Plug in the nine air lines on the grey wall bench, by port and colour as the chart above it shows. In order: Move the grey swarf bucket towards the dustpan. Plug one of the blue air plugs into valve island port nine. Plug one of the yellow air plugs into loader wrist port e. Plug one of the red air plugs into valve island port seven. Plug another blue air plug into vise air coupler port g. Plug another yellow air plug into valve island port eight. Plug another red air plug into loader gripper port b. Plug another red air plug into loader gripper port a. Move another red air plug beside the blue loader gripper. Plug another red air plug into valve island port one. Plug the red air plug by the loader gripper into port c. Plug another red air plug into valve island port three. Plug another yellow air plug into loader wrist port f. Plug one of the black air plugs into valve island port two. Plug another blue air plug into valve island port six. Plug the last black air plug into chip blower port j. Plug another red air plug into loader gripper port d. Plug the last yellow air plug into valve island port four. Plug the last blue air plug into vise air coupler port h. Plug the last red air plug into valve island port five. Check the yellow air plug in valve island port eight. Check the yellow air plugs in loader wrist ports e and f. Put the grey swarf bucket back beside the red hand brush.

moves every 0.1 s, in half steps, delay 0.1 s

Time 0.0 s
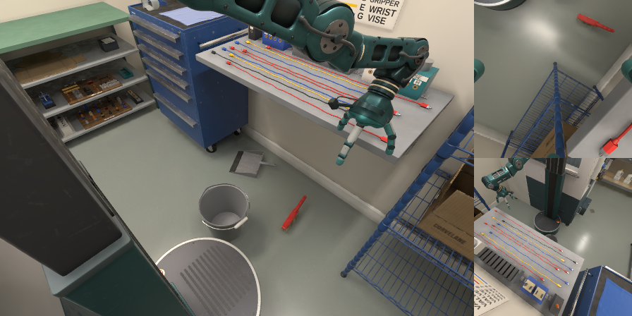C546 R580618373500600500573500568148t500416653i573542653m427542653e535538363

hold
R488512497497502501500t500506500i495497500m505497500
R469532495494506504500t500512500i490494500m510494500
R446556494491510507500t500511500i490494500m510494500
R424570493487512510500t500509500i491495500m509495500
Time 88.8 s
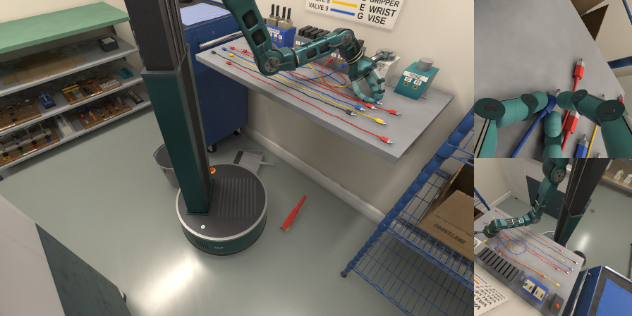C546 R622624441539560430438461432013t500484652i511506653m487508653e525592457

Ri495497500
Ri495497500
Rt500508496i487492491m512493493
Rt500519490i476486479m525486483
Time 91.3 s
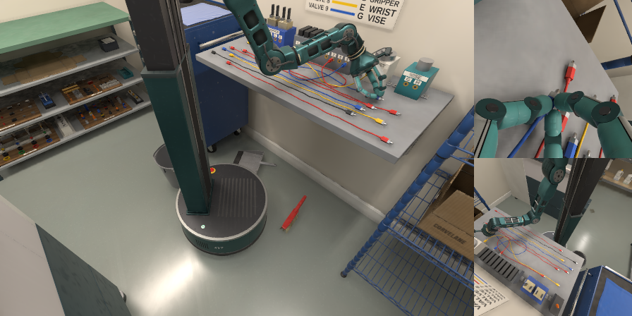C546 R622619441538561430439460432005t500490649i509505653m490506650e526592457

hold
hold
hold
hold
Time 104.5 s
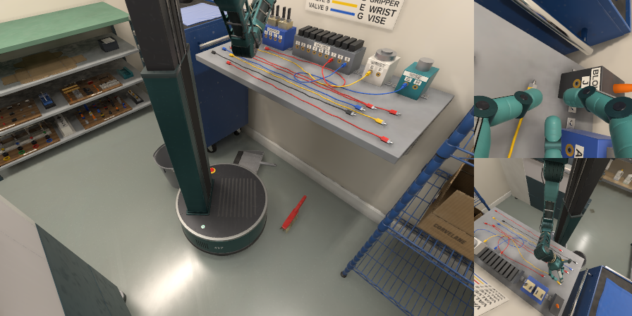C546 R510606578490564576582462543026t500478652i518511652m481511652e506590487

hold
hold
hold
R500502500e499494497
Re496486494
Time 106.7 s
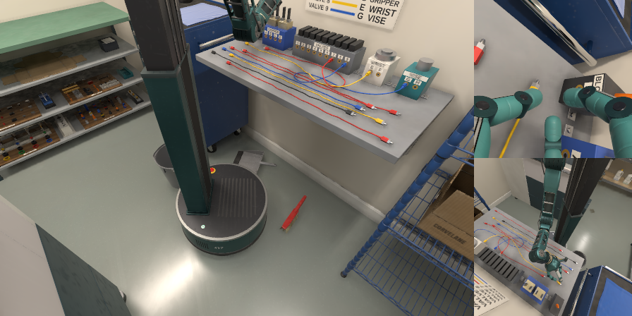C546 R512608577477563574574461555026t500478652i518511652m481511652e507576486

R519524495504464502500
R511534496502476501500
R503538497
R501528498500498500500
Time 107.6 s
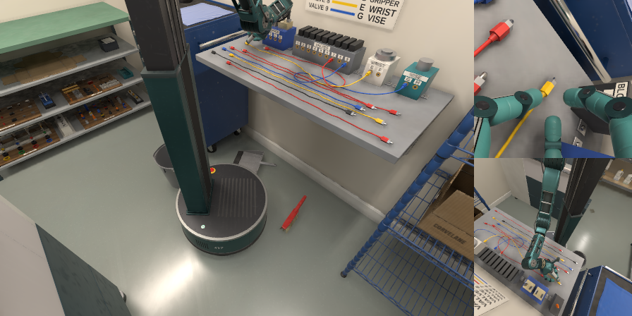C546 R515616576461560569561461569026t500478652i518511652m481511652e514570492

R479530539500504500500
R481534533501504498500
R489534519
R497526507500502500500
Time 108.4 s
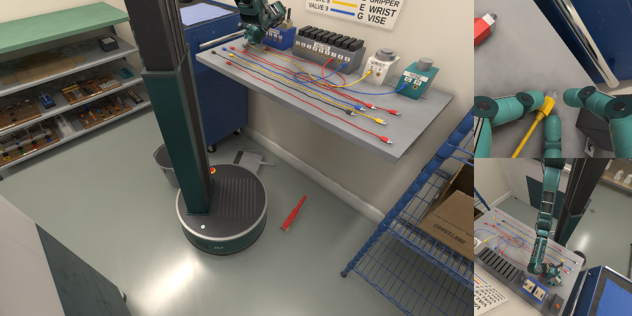C546 R511624585463559571563459566024t500481651i518511652m483510651e514565499

Rt500508497i486492493m512493494
Rt500515492i478487485m521488486
Rt500523486i473484477m530483476
Ri480489484m528484478
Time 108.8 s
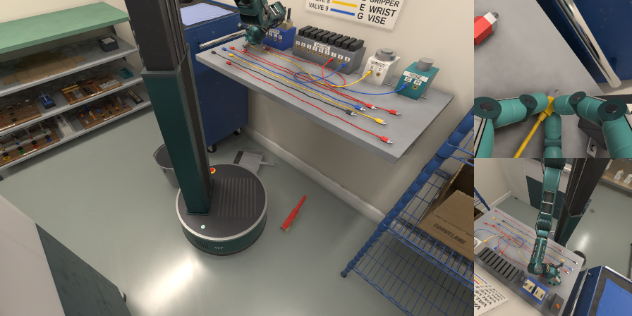C546 R511624585463560571563460567003t500486649i503502644m489506648e514566499

Ri483490487m527484479
hold
Rm527484478
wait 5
Ri512507508m528484477
Ri516510509
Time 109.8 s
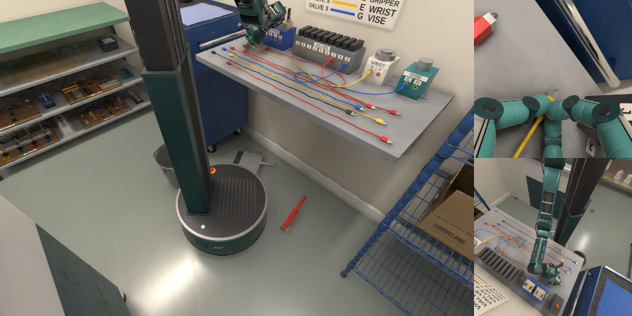C546 R511624584463560571563460566000t500488648i501501644m490506649e514566499

Ri517510509
Rt500519488i509505505
Ri499499500
Ri495497499
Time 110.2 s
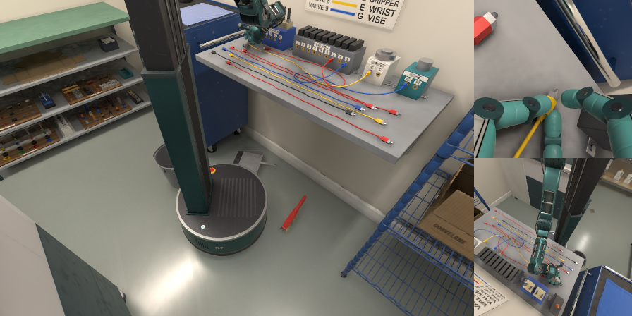C546 R511624584463560571563460566011t500489648i516510652m490506649e514566499

hold
hold
hold
R499486497
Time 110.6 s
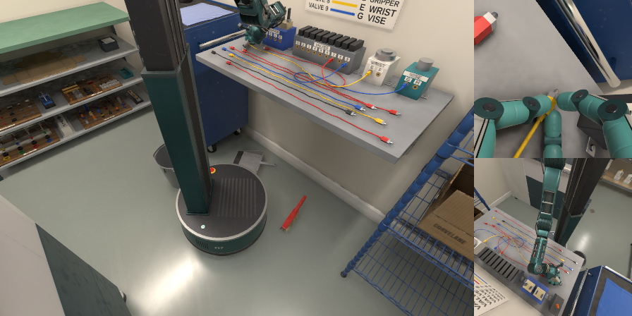C546 R511624584463560571563460566008t500489648i512507651m490506649e514566499

R502462496498502499500
R508440486500512500500
R514432467500524500500
R521430446500536500500
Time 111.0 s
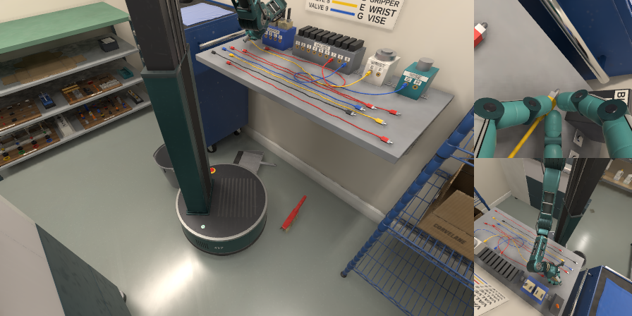C546 R512616583467561572566460563007t500490647i511507651m490506649e513569495

R527426433500546500500
R533426425501552503500
R539428421501556503500
R551442413502552501500
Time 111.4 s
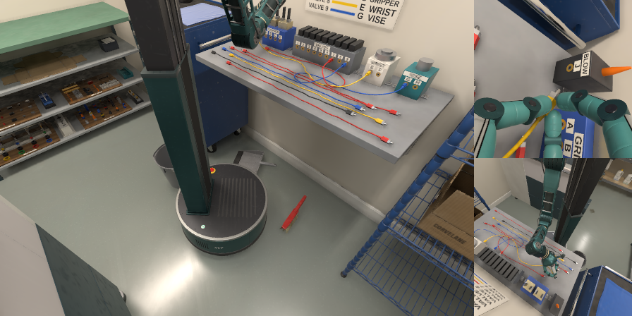C546 R519601569492561579583460539007t500490647i511507651m490506649e506579479

R564462402500548500500
R578484394500540500500
R586500393500532500500
R588512397502528501500
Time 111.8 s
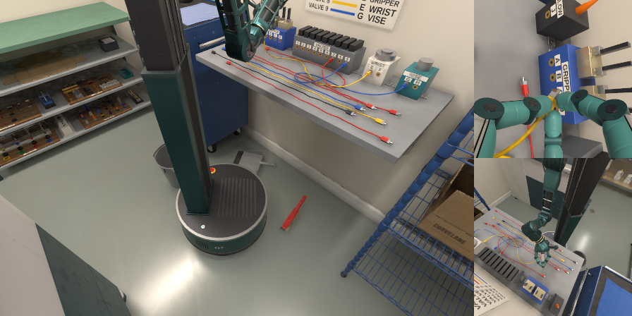C546 R535594547519561577591460509007t500490647i511507651m490506649e501584462

R588516397500528500500
R588516397501528498500
R587516396503530497500
R587516396503532497500
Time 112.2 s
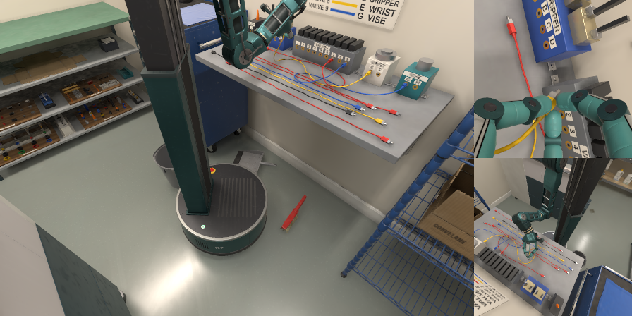C546 R552597528531560574592460493007t500490647i511507651m490506649e499585456

R588516397503532497500
R589516399502530496500
R589518399500530496500
R586522411496528500500
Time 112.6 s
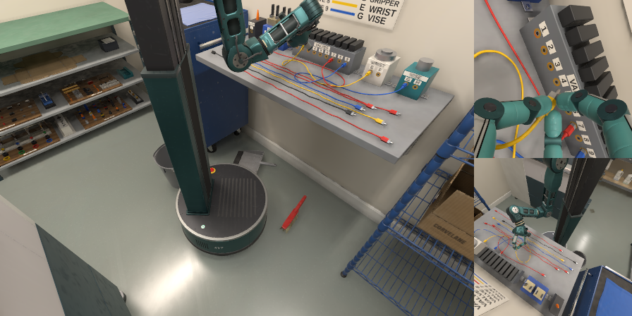C546 R570600508547557567587459474007t500490647i511507651m490506649e498585452

R583530429492524508500
R575536452492522509500
R565540471492522508500
R554538486494520504500
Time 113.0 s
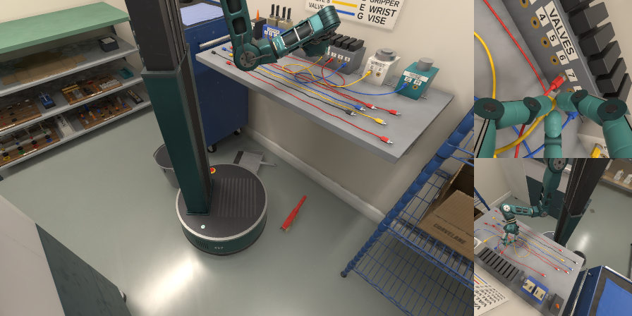C546 R586606494555562556584461461007t500490647i511507651m490506649e506584451

R549534497495518502500
R542528509497512501500
R533522519
R523514517500502500500
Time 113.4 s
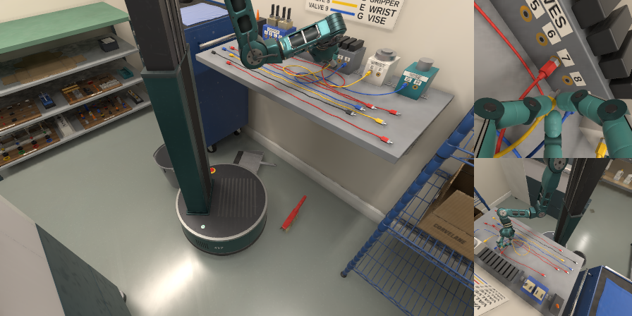C546 R596613495559564549580462454007t500490647i511507651m490506649e511583451

hold
hold
hold
hold
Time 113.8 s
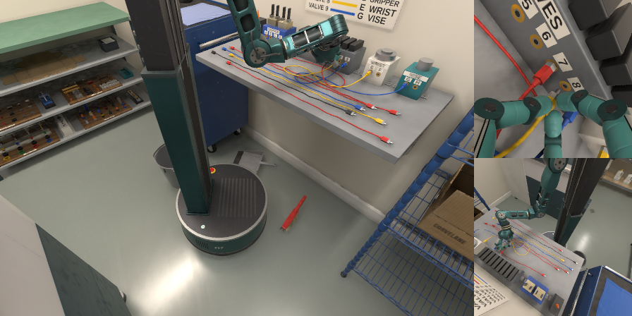C546 R598614496559564548580462453007t500490647i511507651m490506649e513582452

hold
hold
R501500498
hold
hold
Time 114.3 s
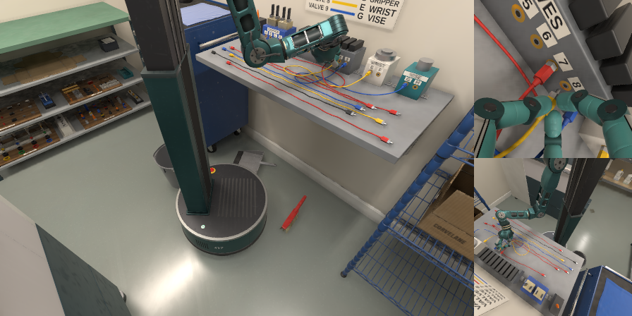C546 R598614496559564548580462453007t500490647i511507651m490506649e513582452

hold
R503500503499506502500
R508500506497510503500
R511500509497510503500
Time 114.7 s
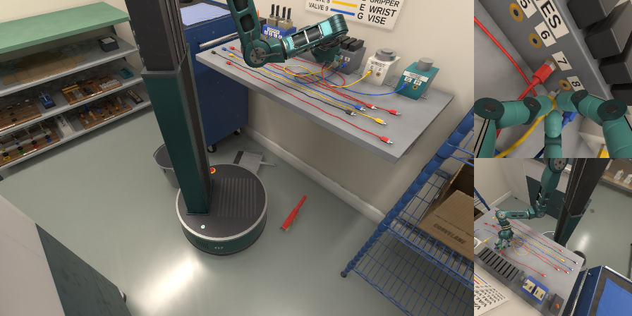C546 R598615496560565547579462451007t500490647i511507651m490506649e513582452

R515498511499508502500
R516500513
R518498514
R521498518
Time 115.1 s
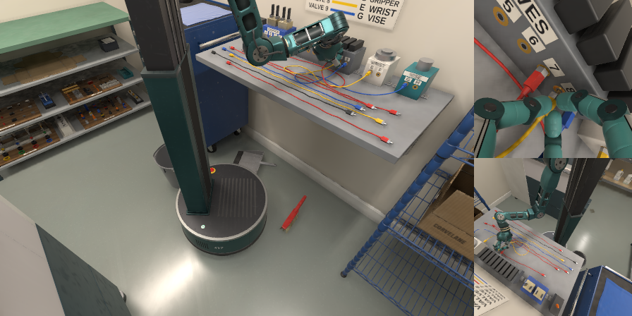C546 R601615498561567543577463448007t500490647i511507651m490506649e516582454

R524496521
R523496518
Ri499500500
R511500509i503502502
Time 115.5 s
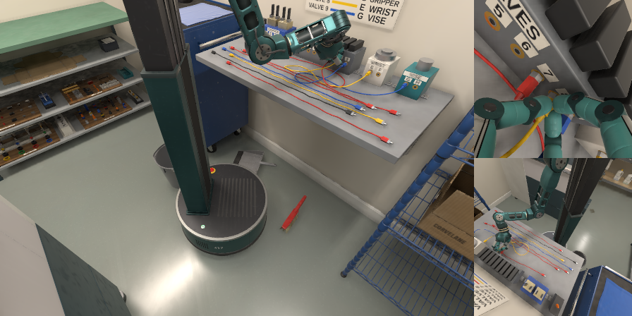C546 R603614499561567543577463448004t500490647i507504649m490506649e518581455

R505502504i507504503
R498502499i510506504
R495502496i513508505
R495500496i515508505
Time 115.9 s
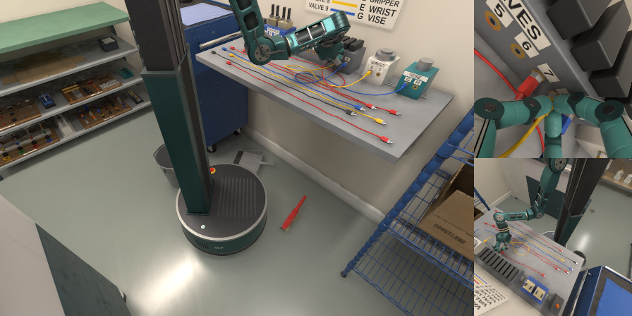C546 R602614499561566543577463448005t500490647i508505650m490506649e517581454

hold
R497498497
hold
hold
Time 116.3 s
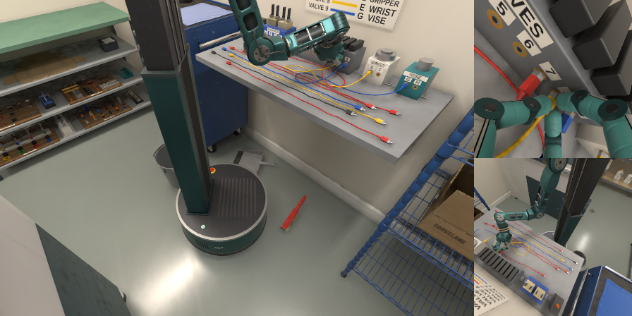C546 R602615499561566544577463448007t500490648i512507651m490506650e516582454

R499498497t500492504i499500500m507496496
R497498497t500498502i493496496m505497498
R495498496t500504499i486492492m512493493
R493498495t500506497i489494494m509495495
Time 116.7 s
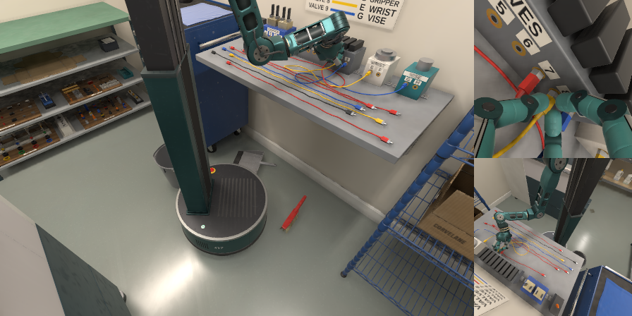C546 R602614498562566544577463448007t500486650i509505649m491505650e516582454

R486486492t500508497m508495496
R478470486500496500500t500505498i497498499
R455460483501482498500t500501500i501501501m503498498
R435462489502466496500t500493504i510506505m493504503
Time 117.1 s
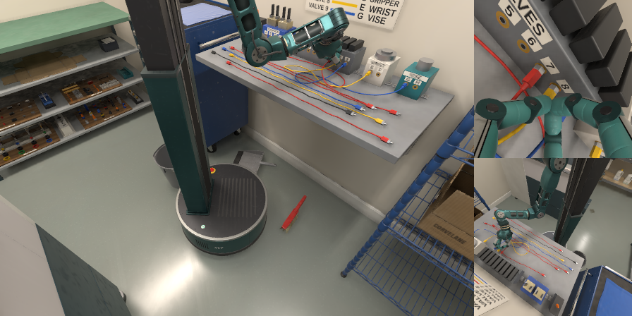C546 R599610496560566545578463450000t500490649i505503648m492504649e514582453

R415476524504460495500
R406490562504462495500
R399500583504464495500
R399502587504462495500
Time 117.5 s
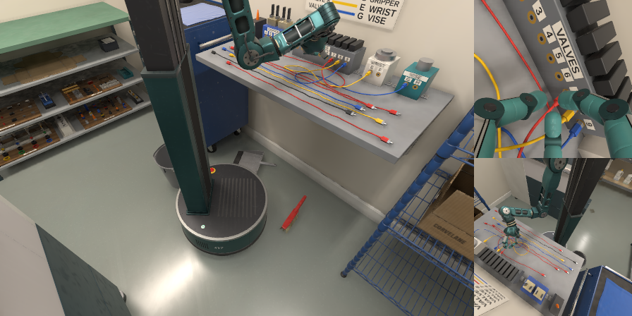C546 R581606503549563560587461471016t500483653i514508652m486508652e508584452

R403502589504460495500
R406504590503460497500
R414506593503458499500
R418508598502456501500
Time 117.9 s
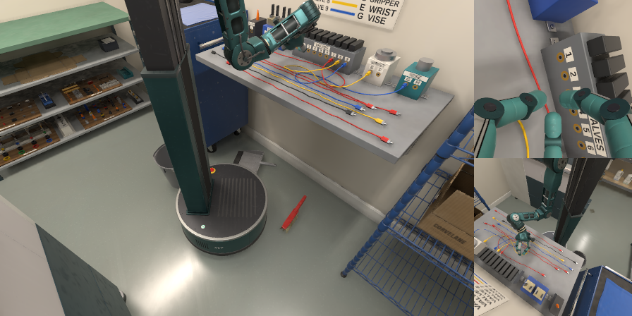C546 R560606522532560573591458494017t500483653i514508652m486508652e500585454

R422508604501452503500
R426510605498452504500
R429512602498454504500
R435518594499458502500
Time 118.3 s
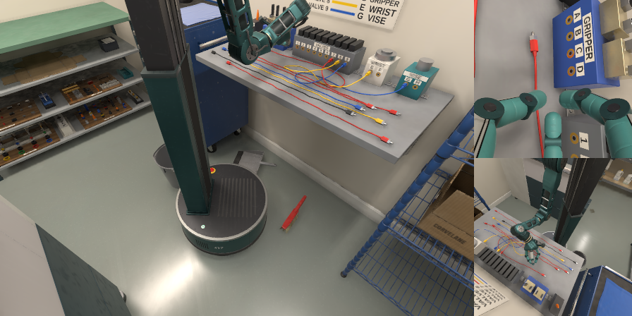C546 R543608543506561579588460524017t500483653i514508652m486508652e504584461

R455532563501472503500
R478542532502486501500
R494530508
R500512500500498500500
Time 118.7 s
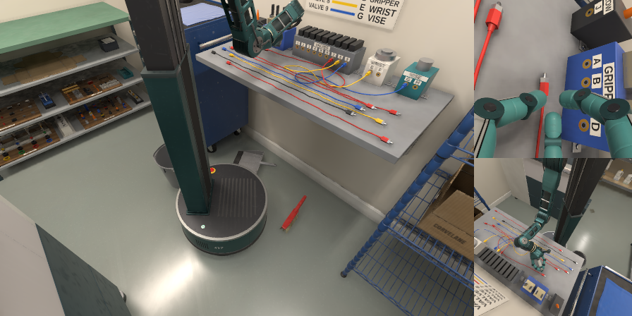C546 R535616555492560579583460539017t500483653i514508652m486508652e508582469

hold
hold
hold
hold
R502498501
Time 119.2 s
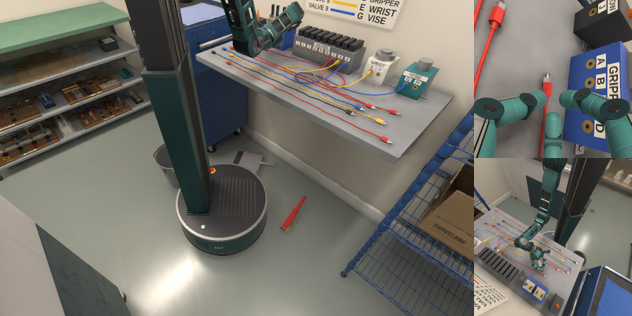C546 R535616554492561579583460539017t500483653i514508652m486508652e508582469

hold
hold
hold
R500508520t500496500i504502500m496502500
R501518538
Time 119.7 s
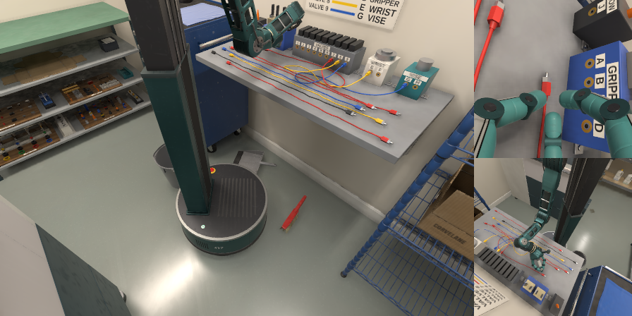C546 R535616555492561579583460539017t500483653i514508652m486508652e509581470

R501526544
R499528537
R499526522
R499522506
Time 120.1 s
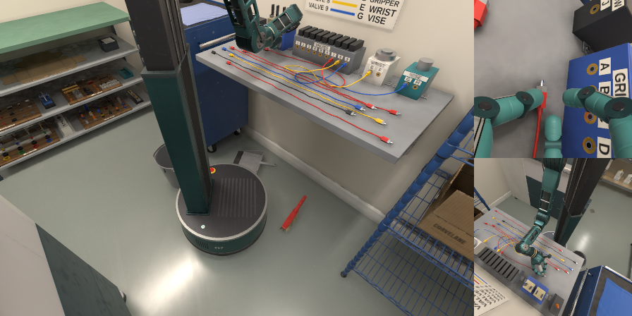C546 R535620562492561579583460539025t500479653i518510652m482510652e511579474

R500512500
R498504499
R496502498500508500500t500499500
R493502495500514500500
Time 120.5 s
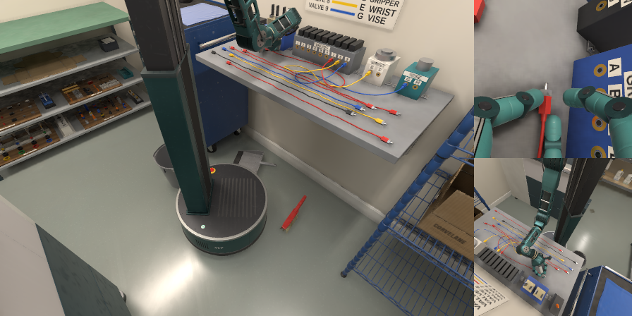C546 R535623563492560579583460539025t500480652i518510652m482510652e510580474

R490500493500518500500t500498500
R488500493500518500500
R489500491500518500500
R491500492500518500500t500498501
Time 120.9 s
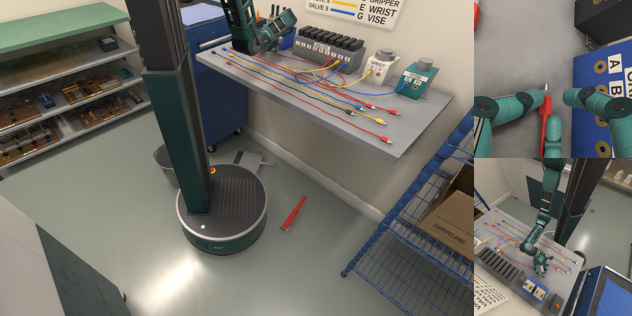C546 R533623562501561580587460529025t500480652i518510652m482510652e506582470

R490502493500518500500t500498501
R490502493500518500500
R490502493500518500500
R490500493500516500500t500497501
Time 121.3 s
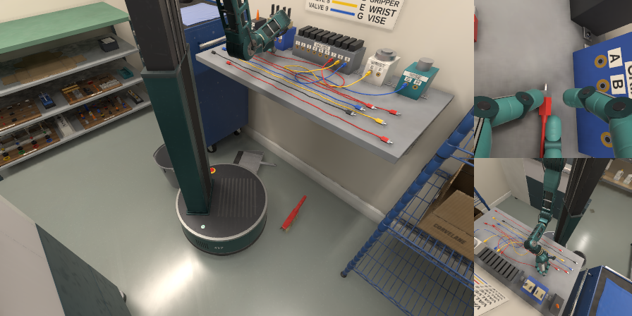C546 R532623560512561579590460516025t500480652i518510652m482510652e500584465

R493500497500514500500
R501500503500510500500
R510500513500506500500
R516496518t500498501
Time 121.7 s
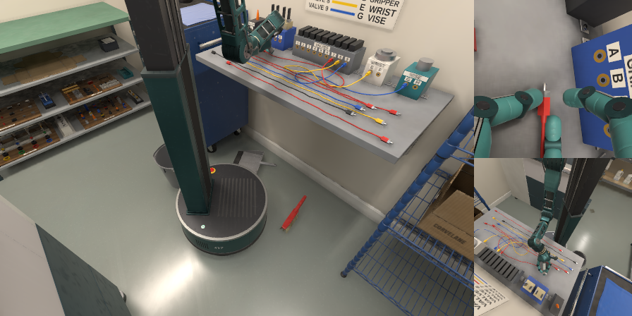C546 R531623560519561577591460509026t500479652i518510652m482510652e498584463

R513484514
R508472508
R502476501t500501500
R498488499t500502499
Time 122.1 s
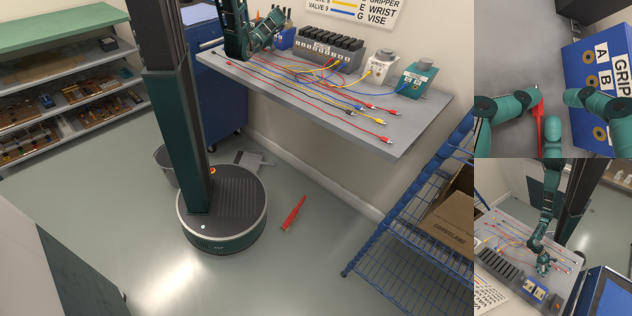C546 R533620563520561577592460508027t500477653i518510652m482510652e500584466

hold
hold
R497486492500494500500
R495468482497486501500
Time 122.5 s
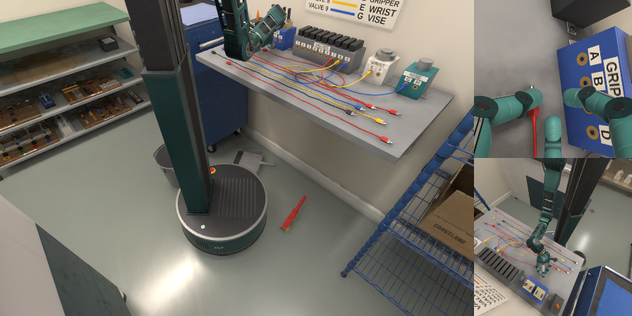C546 R533619563519561577591460508026t500479652i518510652m482510652e500584466

R491452474495480502500
R490448474493476501500
R490454478494478499500
R494466484496484500500
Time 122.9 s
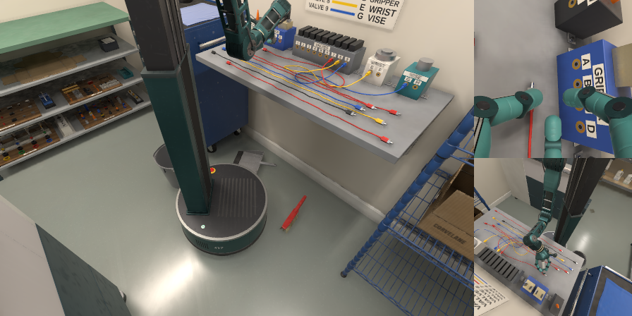C546 R531610558509563577590461520026t500479652i518510652m482510652e502583467

R495480491
R499492497500496500500
hold
R500500500500500500500
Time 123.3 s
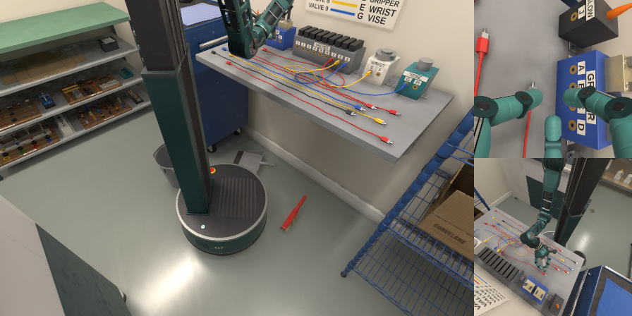C546 R530606556504565576588462528026t500479652i518510652m482510652e504583468

hold
hold
hold
R500502500e498494499
Re497484497
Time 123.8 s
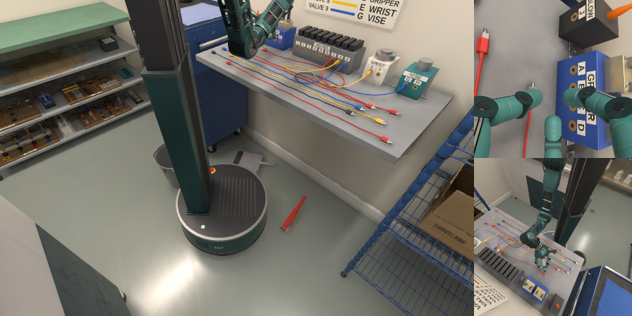C546 R530606556504565576588462528026t500479652i518510652m482510652e504583468

Re496476494
Re496472494
R500500500e496472494
R500498500e497478497
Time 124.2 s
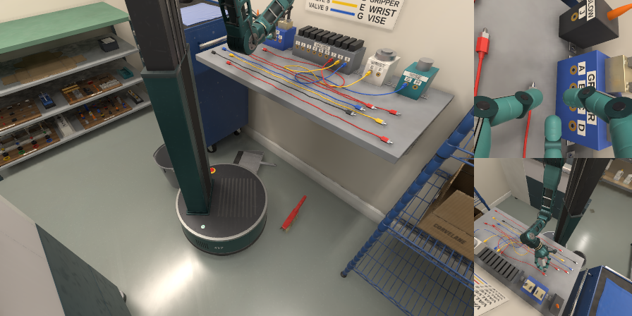C546 R530606556504565576588462528026t500479652i518510652m482510652e503579467

Re499488497
hold
hold
R505502498503490499500
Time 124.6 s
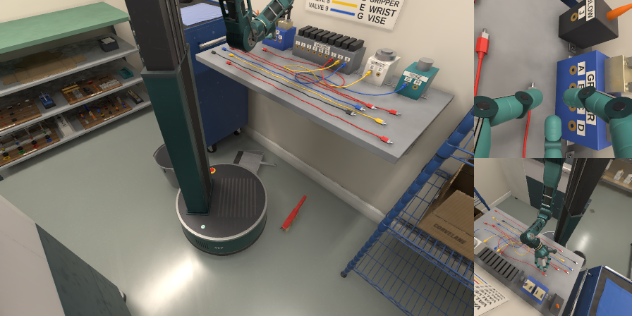C546 R530606556504564576588462528026t500479652i518510652m482510652e503575466

R512506497508476497500
R521508496511464496500
R526510496512458497500
R528510495518456495500
